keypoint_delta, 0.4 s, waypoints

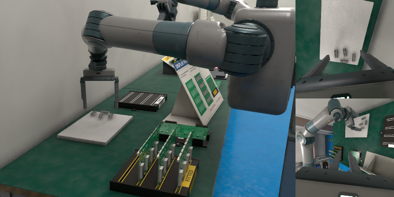R 41 148 1334, -31 71 -63, 32 71 63, 30. L -205 445 1284, 1 100 0, -100 1 1, 128. Base. Camera 516, 0 30 95, 100 -1 0

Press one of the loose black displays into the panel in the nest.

R500500500 L500502501500499500500501500 B500500500
